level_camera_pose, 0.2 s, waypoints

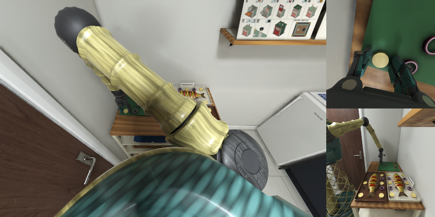R -324 757 606, -1 100 0, 100 1 -1, 56. Base. Head -40 51. Camera 789, 0 77 64, 100 0 0
R419689402499600500600501499056 B500500500 E500500

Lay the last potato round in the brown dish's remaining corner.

R419689401499600500600501499039
